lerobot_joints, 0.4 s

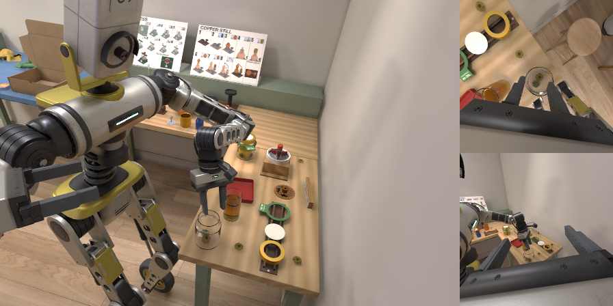R joints -6 43 61 138 -47 79 -33, 258 -247 415, 44 89 -7, 88 -42 23, 110. L joints 58 31 -66 129 -121 100 49, 352 55 142, 23 -17 -96, -59 -81 0, 44. Torso joints 424. Base. Camera 616 -461 735, -34 75 -57, 88 46 9
{"right_j1.pos": -5.5, "right_j2.pos": 42.6, "right_j3.pos": 61.0, "right_j4.pos": 138.3, "right_j5.pos": -47.2, "right_j6.pos": 79.1, "right_j7.pos": -33.2, "right_grip.pos": 100, "left_j1.pos": 58.0, "left_j2.pos": 31.1, "left_j3.pos": -65.9, "left_j4.pos": 128.7, "left_j5.pos": -121.4, "left_j6.pos": 100.3, "left_j7.pos": 48.9, "left_grip.pos": 40, "t1.pos": 423.8, "forward.pos": 0.0, "left.pos": 0.0, "turn_left.pos": 0.0}

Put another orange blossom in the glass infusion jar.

{"right_j1.pos": -5.5, "right_j2.pos": 42.6, "right_j3.pos": 61.0, "right_j4.pos": 138.3, "right_j5.pos": -47.2, "right_j6.pos": 79.1, "right_j7.pos": -33.2, "right_grip.pos": 100, "left_j1.pos": 59.5, "left_j2.pos": 37.4, "left_j3.pos": -62.7, "left_j4.pos": 116.9, "left_j5.pos": -114.2, "left_j6.pos": 89.6, "left_j7.pos": 19.1, "left_grip.pos": 40, "t1.pos": 423.7, "forward.pos": -0.2, "left.pos": 0.0, "turn_left.pos": 0.0}
